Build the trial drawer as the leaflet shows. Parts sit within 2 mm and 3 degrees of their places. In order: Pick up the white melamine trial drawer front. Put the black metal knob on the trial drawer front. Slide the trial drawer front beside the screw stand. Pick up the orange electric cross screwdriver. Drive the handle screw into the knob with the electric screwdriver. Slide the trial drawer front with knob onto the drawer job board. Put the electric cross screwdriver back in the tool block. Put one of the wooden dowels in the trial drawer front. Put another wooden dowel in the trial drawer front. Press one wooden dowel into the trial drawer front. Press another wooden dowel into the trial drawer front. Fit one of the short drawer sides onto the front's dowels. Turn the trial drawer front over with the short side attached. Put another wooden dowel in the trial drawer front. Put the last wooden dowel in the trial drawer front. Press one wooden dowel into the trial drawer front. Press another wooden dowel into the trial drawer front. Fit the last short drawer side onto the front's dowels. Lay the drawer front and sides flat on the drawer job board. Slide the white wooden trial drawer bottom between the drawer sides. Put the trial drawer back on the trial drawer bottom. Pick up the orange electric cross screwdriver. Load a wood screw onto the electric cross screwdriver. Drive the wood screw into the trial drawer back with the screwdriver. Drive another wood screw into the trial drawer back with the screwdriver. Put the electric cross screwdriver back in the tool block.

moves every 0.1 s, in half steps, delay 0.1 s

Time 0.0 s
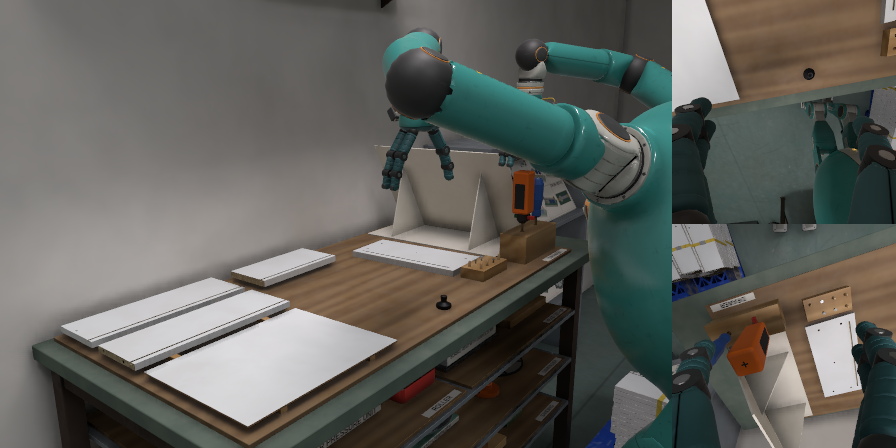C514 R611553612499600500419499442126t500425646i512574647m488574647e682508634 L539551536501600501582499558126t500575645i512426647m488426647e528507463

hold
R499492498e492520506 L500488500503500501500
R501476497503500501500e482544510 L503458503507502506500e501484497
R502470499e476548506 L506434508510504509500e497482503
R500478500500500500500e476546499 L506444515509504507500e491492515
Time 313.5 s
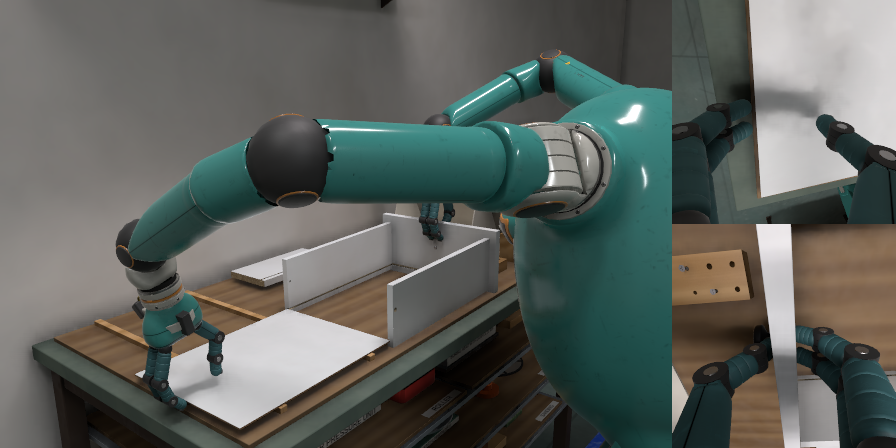C514 R555593591501600501433501425009t500488645i512514645m488515646e622505606 L444613460517596520563474573060t500539645i512462647m488462646e488525407

hold
R502500500
hold
hold
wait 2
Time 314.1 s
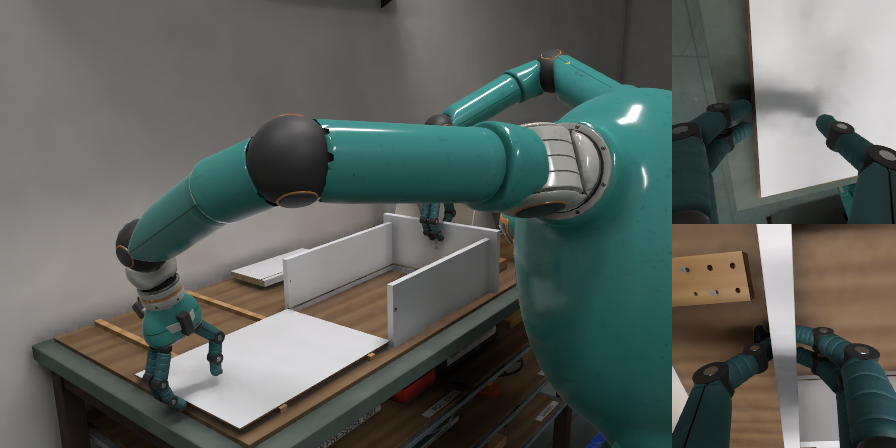C514 R556593590501600501433501425009t500488645i512514645m488514646e622505606 L444613460517596520563474573060t500539645i512462647m488462646e488525407

hold
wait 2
L502500502
L503500504
hold
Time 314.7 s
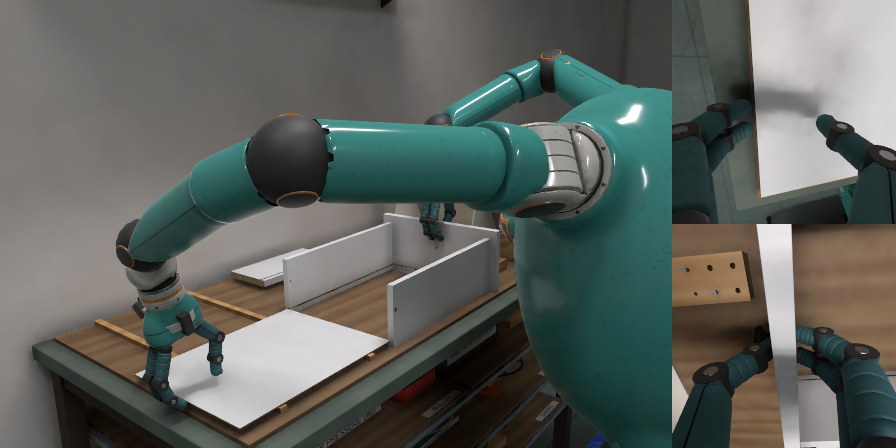C514 R556593590501600501433501425009t500488645i512514645m488514646e622505606 L444613460517596520563474573060t500539645i512462647m488462646e488525407

L503500504
L503500504
hold
hold
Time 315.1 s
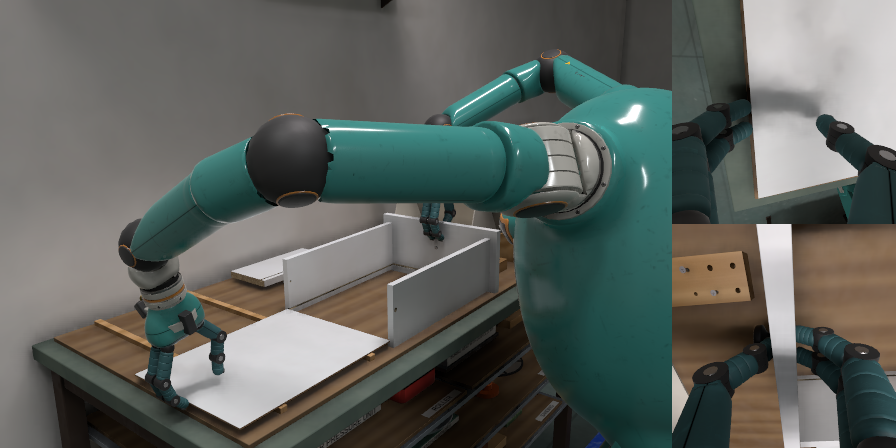C514 R556593590501600501433502425009t500488645i512514645m488514646e622505606 L444613461517596520563474573060t500539645i512462647m488462646e488525407

Ri500477489m500475487
hold
hold
R502500498
hold
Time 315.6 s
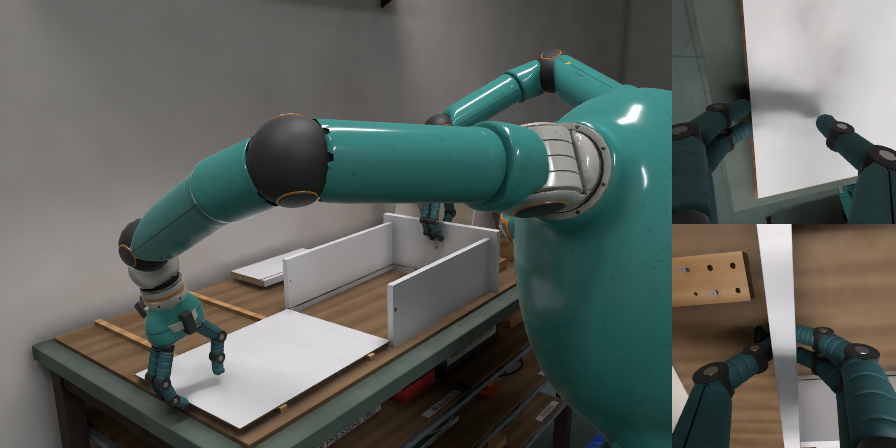C514 R556593590501600501433502425009t500488645i512514645m488514646e622505606 L444613461517596520563474573060t500539645i512462647m488462646e488525407

hold
R502502498
R502506500
hold
L502500502
L505500505
L506500509
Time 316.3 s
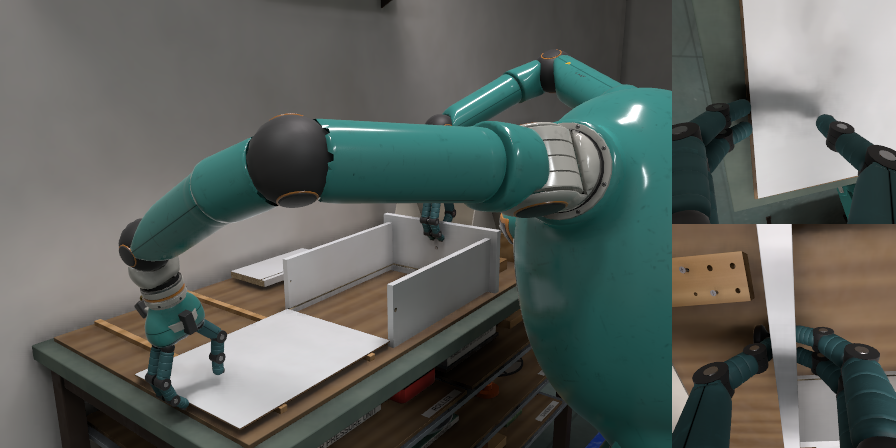C514 R556593590501600501433501425009t500488645i512514645m488514645e622505606 L445613461517596520563474573060t500539645i512462647m488462646e488525407

L508500511
L508500509
hold
L500498502i500502499
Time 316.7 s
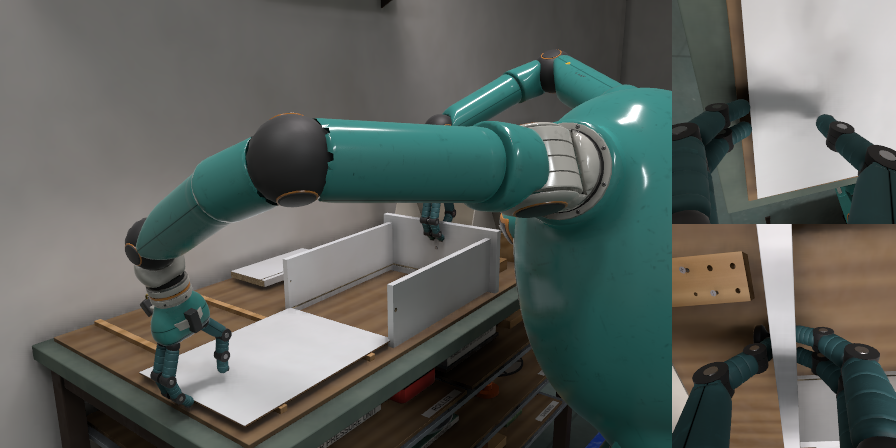C514 R556593590501600501433501425009t500488645i512514645m488514645e622505606 L446613463517597520563474573061t500539645i512461647m488461646e488525408

hold
hold
L516500521i500502500
L534500540
L537496546
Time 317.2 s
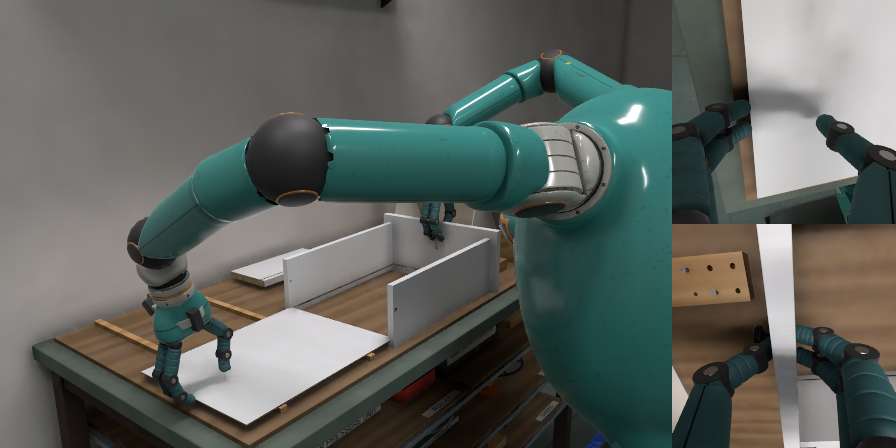C514 R556593590501600501433502425009t500488645i512514645m488514645e622505606 L447613464517597520563474573061t500539645i512462646m488461646e487524408

L530490539
L526492532
L523496526
L519498523500500500500i500501501e496492511
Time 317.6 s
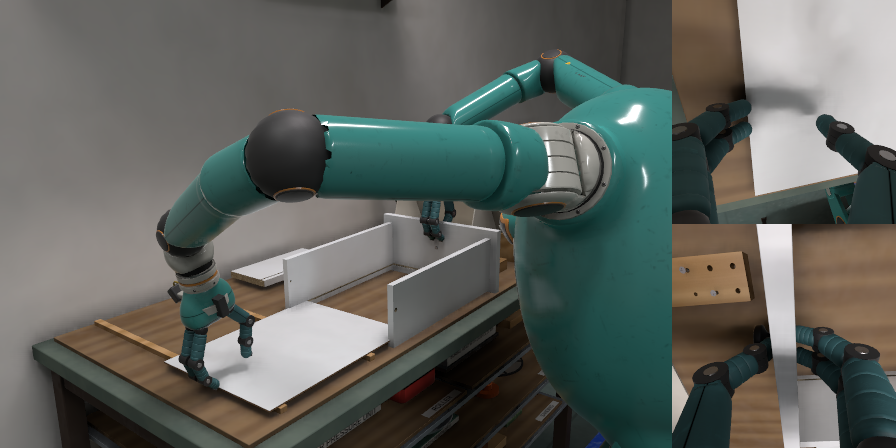C514 R556593590501600501433501425009t500488645i512514645m488514645e622505606 L454611473517597519563474573060t500539645i512462646m488462646e487524409

L516500521
L516502519
L513504516
L513506514
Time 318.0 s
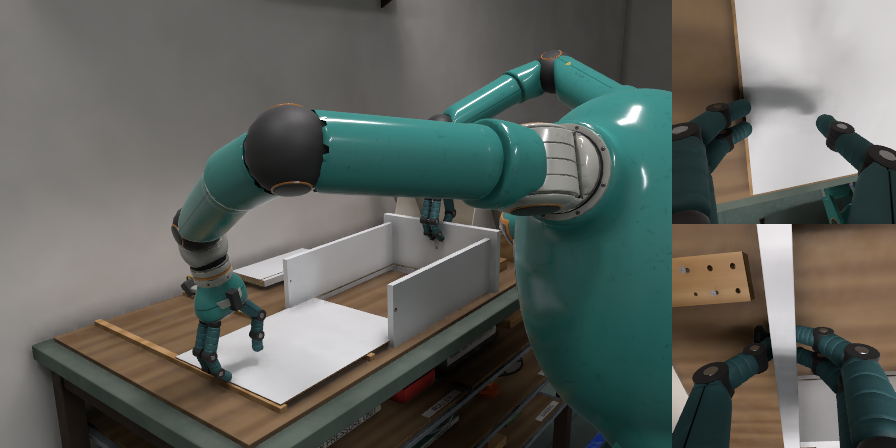C514 R556593590501600501433501425009t500488645i512514645m488514645e622505606 L458611477517597519563475574060t500539645i512462647m488462646e487522410

L510508512
L510510512i500502500
L512510512
L510508510
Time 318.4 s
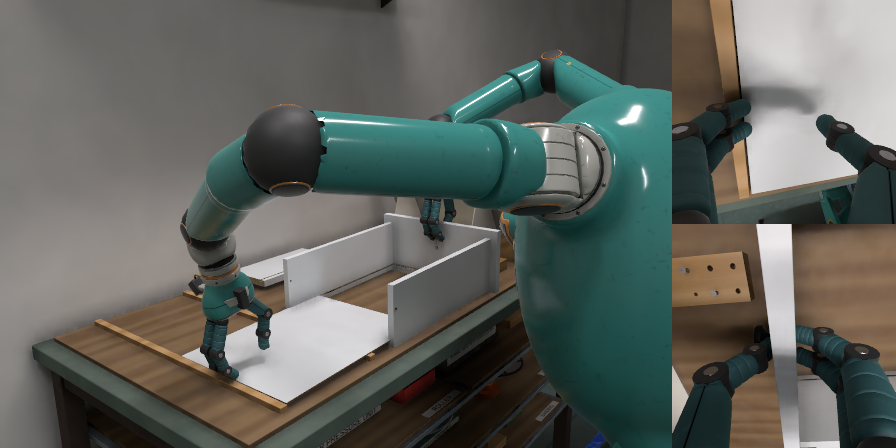C514 R556593590501600501433502425009t500488645i512514645m488514645e622505606 L460612480516597519563475573060t500539645i512462647m488462646e486523412

L510510512
L513510516
L515510517
L512510512m500501501
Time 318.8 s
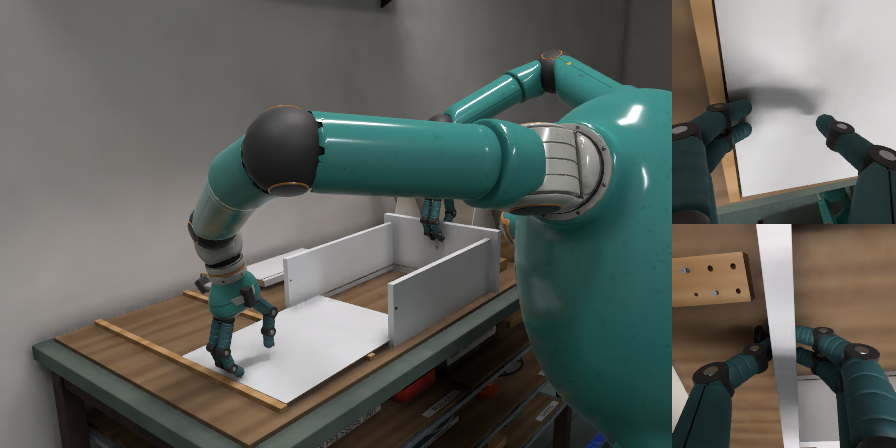C514 R556593590501600501433502425009t500488645i512514645m488514645e622505606 L462612483516597519563475574060t500539645i512463646m488461646e486523413

Li500500501
hold
hold
hold
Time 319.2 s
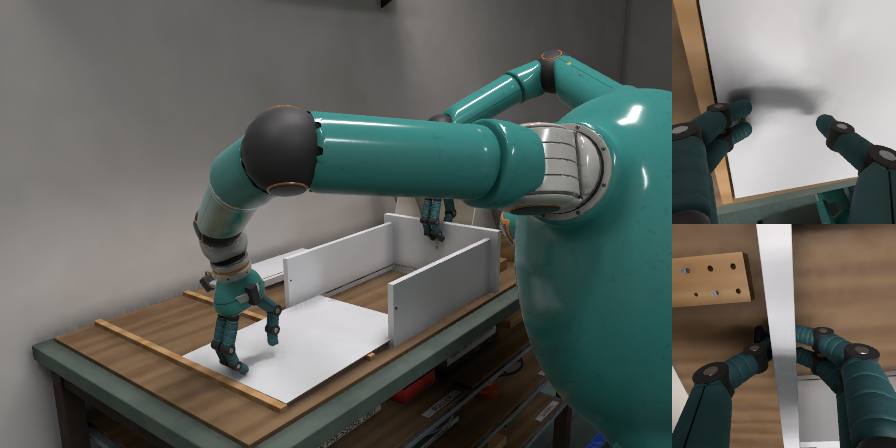C514 R556593590501600501433501425009t500488645i512514645m488514645e622505606 L463612484516597519563476574060t500539645i512463646m488462646e485523413

hold
L504500499
L507488505i500499501
L521474525i500499500
L540464550
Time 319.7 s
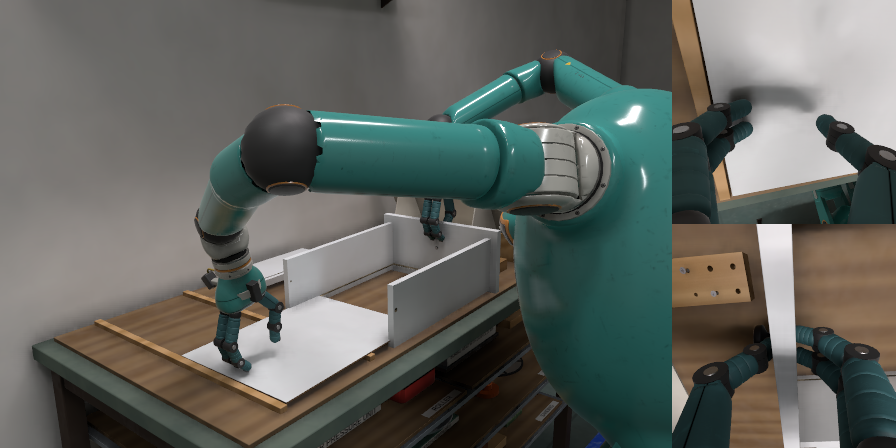C514 R556593590501600501433502425009t500488645i512514645m488514645e622505606 L465610485517597519563475573060t500539645i512462647m488462647e485523413

L558472573
L571490584e485494550
L576498590502500500500
L576498592
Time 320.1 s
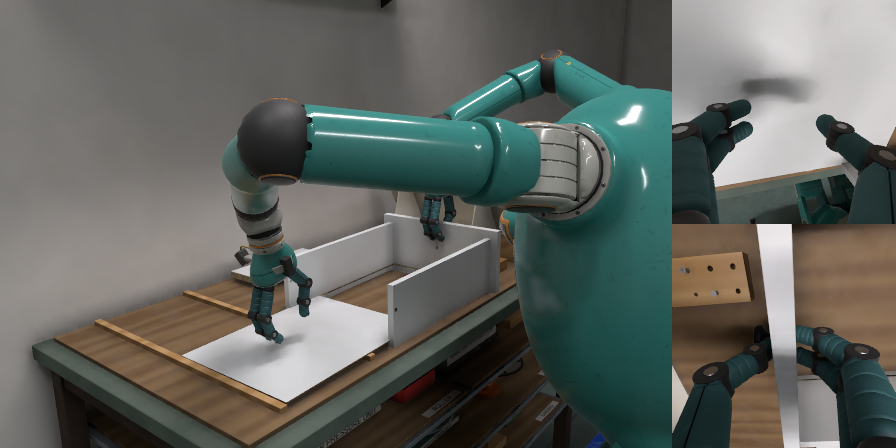C514 R556593590501600501433502425009t500488645i512514645m488514645e622505606 L479605501517597519563474573060t500539645i512462647m488462647e483521420

L574498592
L574498592
L576498592e495502593
L576498590e502500597
